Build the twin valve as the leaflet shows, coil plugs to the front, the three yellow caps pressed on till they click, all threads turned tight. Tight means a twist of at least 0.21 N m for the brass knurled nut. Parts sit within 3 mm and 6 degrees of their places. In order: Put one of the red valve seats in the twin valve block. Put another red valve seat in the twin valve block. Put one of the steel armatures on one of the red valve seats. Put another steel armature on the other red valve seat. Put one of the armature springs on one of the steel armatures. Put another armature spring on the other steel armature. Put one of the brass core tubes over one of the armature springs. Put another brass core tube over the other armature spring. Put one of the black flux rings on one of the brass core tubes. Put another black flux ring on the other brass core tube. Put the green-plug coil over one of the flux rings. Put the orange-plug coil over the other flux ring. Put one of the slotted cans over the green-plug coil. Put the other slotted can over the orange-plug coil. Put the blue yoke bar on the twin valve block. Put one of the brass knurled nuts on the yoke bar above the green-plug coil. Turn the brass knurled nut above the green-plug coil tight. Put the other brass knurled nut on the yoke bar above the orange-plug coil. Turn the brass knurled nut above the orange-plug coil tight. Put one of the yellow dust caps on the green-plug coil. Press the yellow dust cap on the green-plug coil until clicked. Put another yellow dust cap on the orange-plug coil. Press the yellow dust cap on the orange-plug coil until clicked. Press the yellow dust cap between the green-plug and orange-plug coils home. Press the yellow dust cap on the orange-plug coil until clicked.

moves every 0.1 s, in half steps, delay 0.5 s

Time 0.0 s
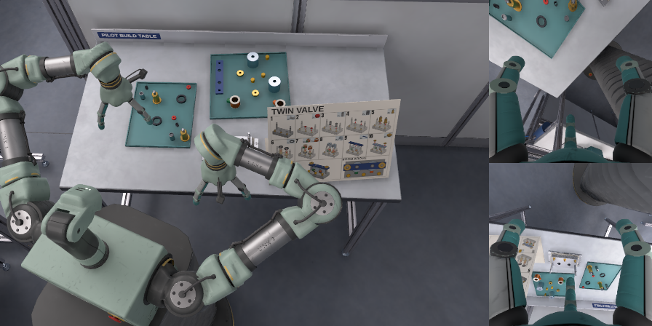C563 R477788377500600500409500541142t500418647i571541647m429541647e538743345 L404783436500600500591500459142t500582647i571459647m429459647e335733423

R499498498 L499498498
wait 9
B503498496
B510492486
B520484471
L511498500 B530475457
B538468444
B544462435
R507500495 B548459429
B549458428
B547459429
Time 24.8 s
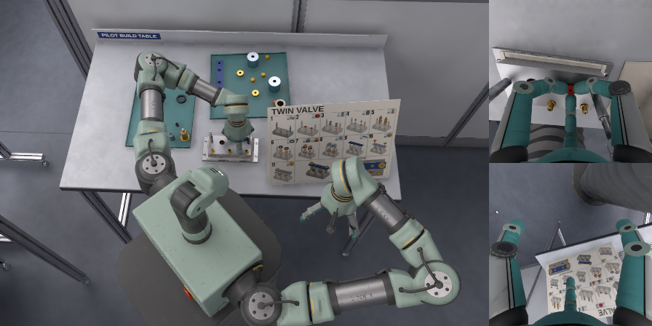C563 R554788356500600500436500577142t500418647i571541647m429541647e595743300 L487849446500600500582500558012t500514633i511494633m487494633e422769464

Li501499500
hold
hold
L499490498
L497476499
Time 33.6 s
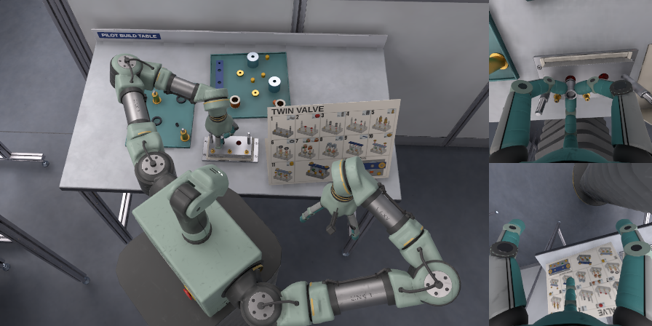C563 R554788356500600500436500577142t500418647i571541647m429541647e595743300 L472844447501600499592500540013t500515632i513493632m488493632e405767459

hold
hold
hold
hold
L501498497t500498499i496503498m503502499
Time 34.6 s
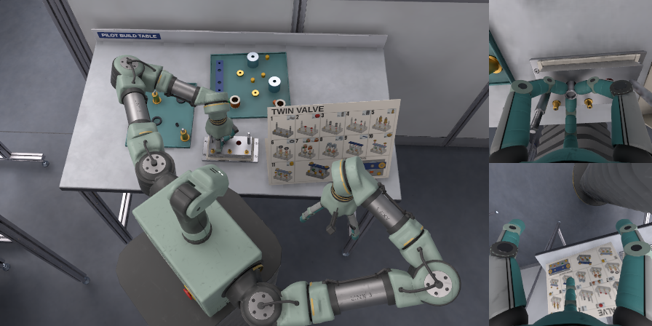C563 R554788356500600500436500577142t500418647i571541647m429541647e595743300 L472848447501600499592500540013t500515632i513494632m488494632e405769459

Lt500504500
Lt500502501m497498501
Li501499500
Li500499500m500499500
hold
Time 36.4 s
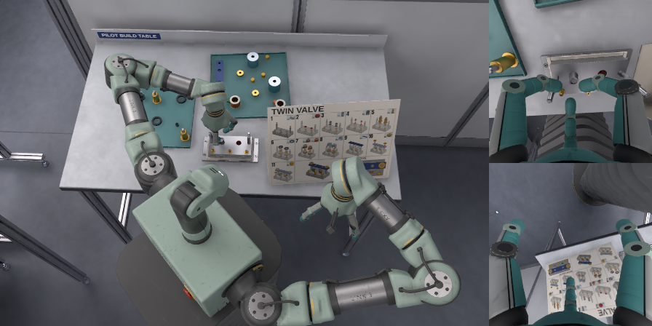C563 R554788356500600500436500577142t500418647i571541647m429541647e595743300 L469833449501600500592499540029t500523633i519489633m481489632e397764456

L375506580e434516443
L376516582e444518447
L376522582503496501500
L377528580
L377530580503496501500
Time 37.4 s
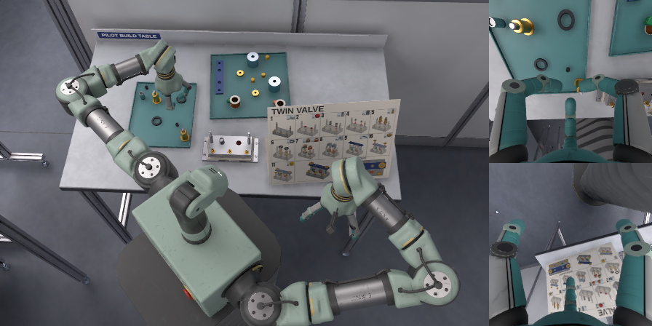C563 R554788356500600500436500577142t500418647i571541647m429541647e595743300 L426827479501600500590499544029t500523633i519489633m481489632e369766435

L411548557
L433554542
L457552526
L476546514
L489534504
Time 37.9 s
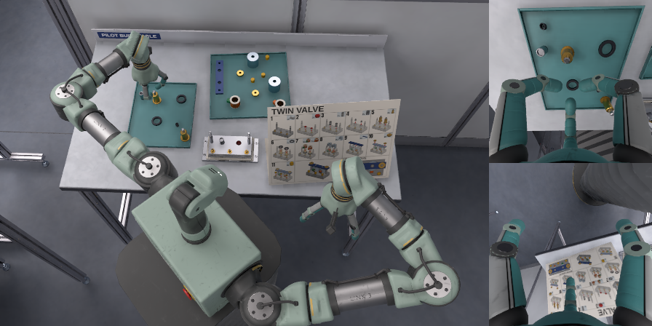C563 R554788356500600500436500577142t500418647i571541647m429541647e595743300 L404834494501600499589500545029t500523633i519489633m481489632e368767434

hold
hold
hold
hold
hold
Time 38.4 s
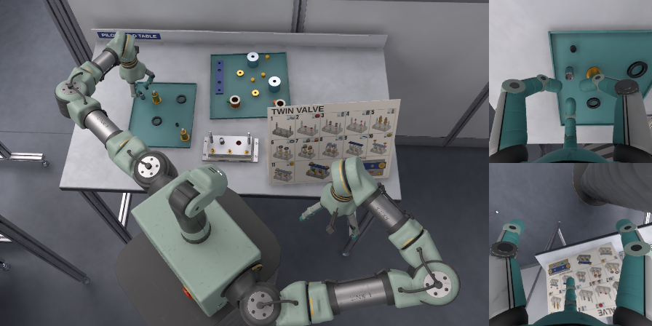C563 R554788356500600500436500577142t500418647i571541647m429541647e595743300 L393844501500600500589500546029t500523633i519489633m481489632e370767437

hold
L501508497
L501520497
L501532497
L501538497
L499536498
L499528498
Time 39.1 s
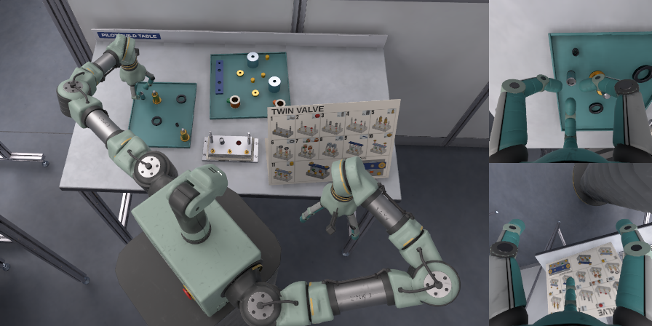C563 R554788356500600500436500577142t500418647i571541647m429541647e595743300 L393846502500600500589500546029t500523633i519489633m481489632e370768437

L499516498
hold
hold
L500498496
hold
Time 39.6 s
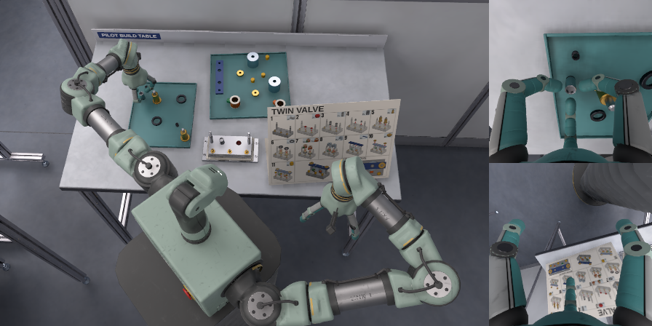C563 R554788356500600500436500577142t500418647i571541647m429541647e595743300 L393853502500600500589500546029t500523633i519489633m481489632e372768439

hold
Lt500495500i496502500m504502500
hold
Lt500495500i496503500m504502500
Lt500496500i496503500m504503500
Lt500496500i496503500m504503500
Lt500496500i496502500m504503500
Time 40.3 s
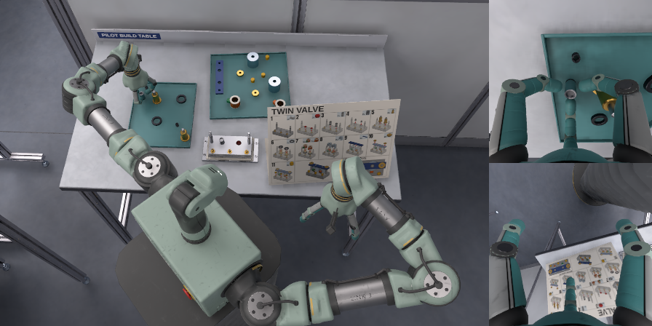C563 R554788356500600500436500577142t500418647i571541647m429541647e595743300 L393854502500600500589500546027t500522633i519489633m482489632e373768439

Lt500500499i499500499m501500499
Lt500498498i496502497m504502497
Lt500496496i493504495m507504495
Lt500494496i492505494m508505494
L499492498m507504495
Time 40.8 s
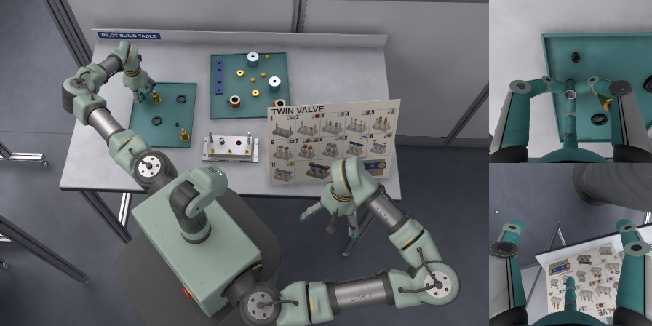C563 R554788356500600500436500577142t500418647i571541647m429541647e595743300 L393854502500600500589500546015t500515633i514492633m487493633e373768439

L499480498t500495497
L500462496
L509432490e487504488
L521408483
L548392470500498500500
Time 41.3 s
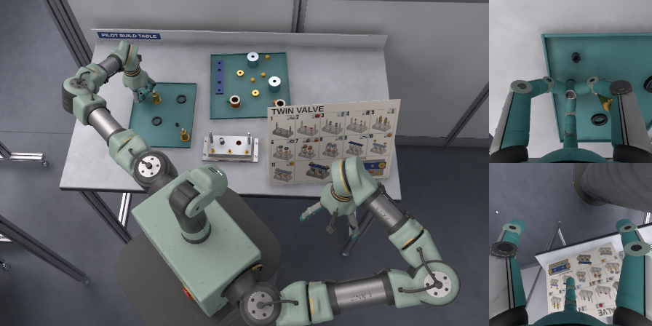C563 R554788356500600500436500577142t500418647i571541647m429541647e595743300 L393854502500600500589500546013t500515632i513493632m488493632e373768439

L572390454
L600404438
L617424427498498501500
L629448420498496501500e512496513
L635466418e522500523
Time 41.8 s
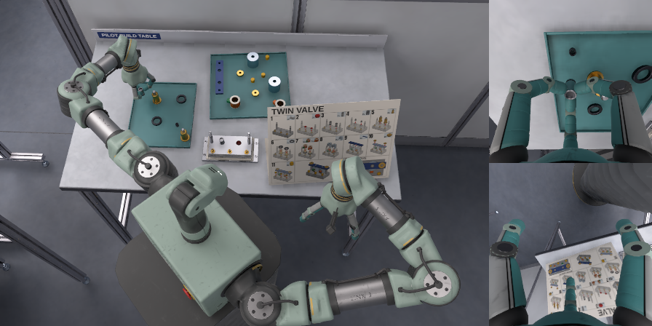C563 R554788356500600500436500577142t500418647i571541647m429541647e595743300 L395845501500600500589500546013t500515632i513493632m488493632e370768437

L638482414500496500500
L638490414500496500500
L639494412
L639496412500496500500
L639498412
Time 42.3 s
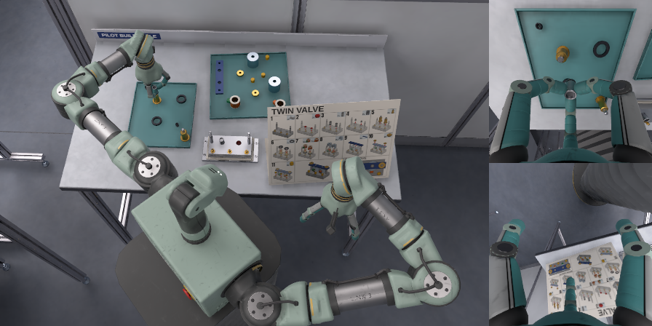C563 R554788356500600500436500577142t500418647i571541647m429541647e595743300 L416830488500600500588500548013t500515632i513493632m488493632e369766436

L640498414499496498500
L640500414499496498500
L640500414e616482570
Re500498500 L639502412499496498500e631480568
L638504414
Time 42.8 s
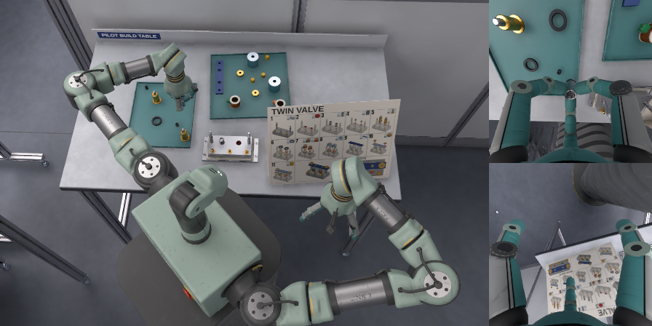C563 R554788356500600500436500577142t500418647i571541647m429541647e595743300 L443829473499600501587500550013t500515632i513493632m488493632e378765444

L631516417
L618528424500498500500
L594546439
L566558456
L537558474499498498500
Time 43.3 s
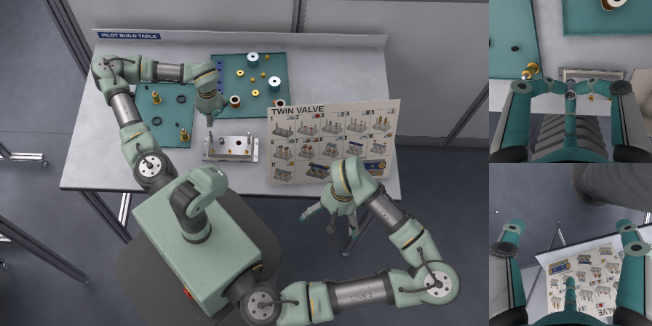C563 R554788356500600500436500577142t500418647i571541647m429541647e595742300 L469829457500600500586500551013t500515632i513493632m488493632e399762457

L516548485
L504530494
L500516496
hold
hold
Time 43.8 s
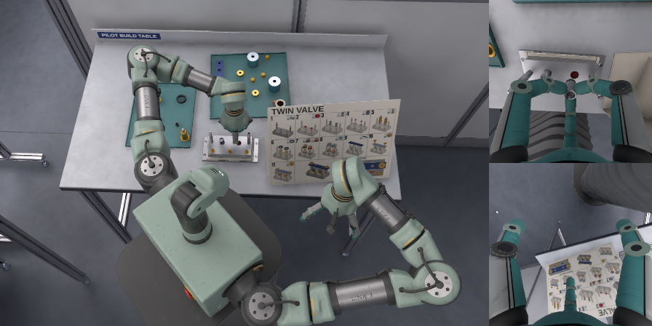C563 R554788356500600500436500577142t500418647i571541647m429541647e595742300 L486838447499600500585501552013t500515632i513493632m488493632e420764463

hold
L499496498
hold
hold
hold
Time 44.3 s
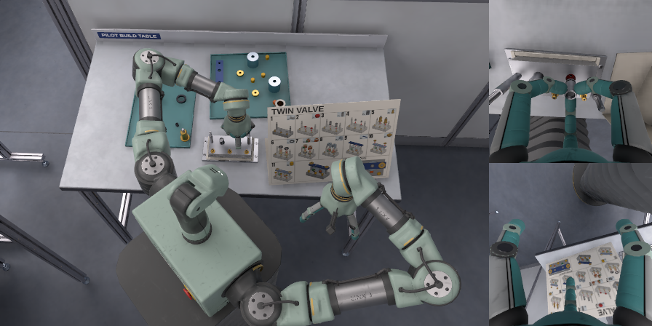C563 R554788356500600500436500577142t500418647i571541647m429541647e595742300 L487842446500600500585500553013t500515632i513493632m488493632e421766464

L499496498
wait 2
L500504500
L498510501501500502500
L498514501t500496498m507505495
L499512498
L499510498
L499510498502500499500
L499514498
L499518496
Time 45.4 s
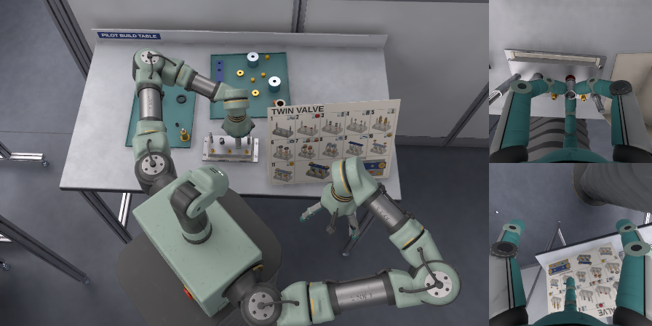C563 R554788356500600500436500577142t500418647i571541647m429541647e595742300 L487843446500600500585500553013t500515632i513493632m488493632e421767464

L499514496
hold
hold
hold
L499498498t500496498i494502497m506504496
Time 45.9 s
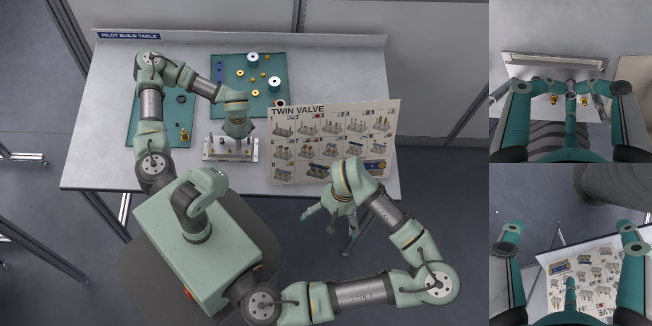C563 R554788356500600500436500577142t500418647i571541647m429541647e595742300 L487846447499600501585500553013t500515632i513493631m487494632e422768464

Lt500497498i496502498m505503497
hold
hold
L501498497
hold
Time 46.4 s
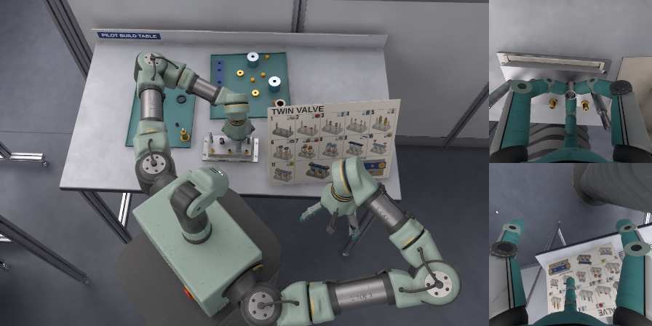C563 R554788356500600500436500577142t500418647i571541647m429541647e595742300 L487848447499600501585500553013t500515632i513493631m487494632e422769464

hold
hold
hold
Lt500498499i498501498m502502498
Lt500500499i499500500m501500500
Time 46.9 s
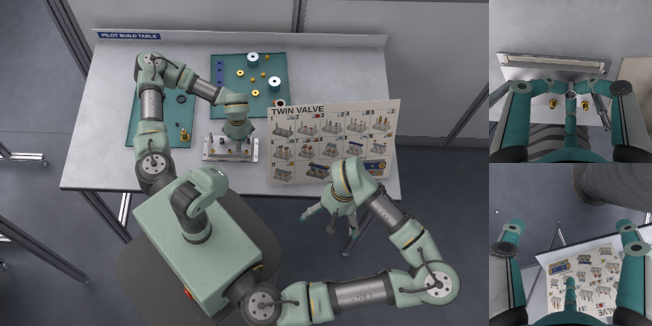C563 R554788356500600500436500577142t500418647i571541647m429541647e595742300 L487848447499600501585500553014t500515632i513493632m487494632e422769464

Lt500502500i501499500m499499500
Lt500503500i502499500m498499500
Lt500504500i503498500m497498500
Li503498500m497498500
hold
Li502499500m498499500
Li501499500m498499500
hold
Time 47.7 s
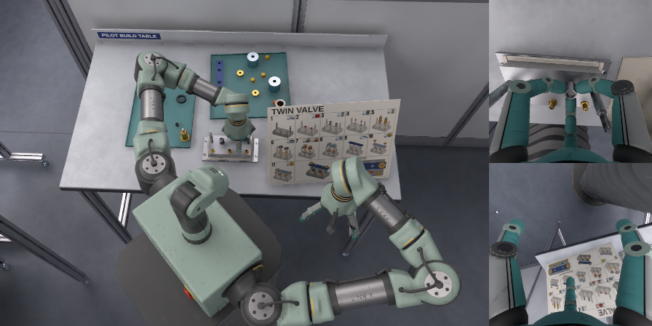C563 R554788356500600500436500577142t500418647i571541647m429541647e595742300 L487848447499600501585500553018t500518632i515492632m486492632e422769464

Lm499499500
hold
L499490496
L499478496
L494456500
L483432505500502500500
L462416513500504500500
L432410525500508500500
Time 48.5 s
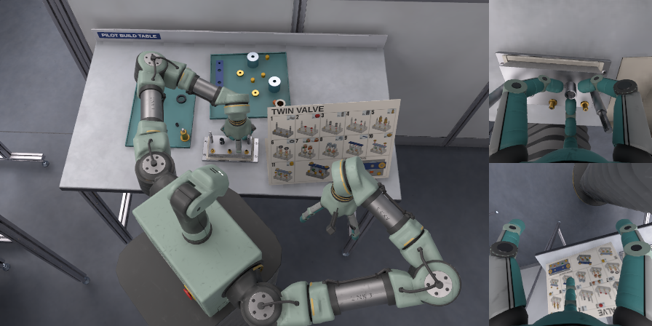C563 R554788356500600500436500577142t500418647i571541647m429541647e595742300 L487848447500600501585500553025t500521632i518490632m482490632e422769464

L406420534500512500500
L383438543500516500500
L370460548498518501500
L366478552498520501500
L362492553498522501500
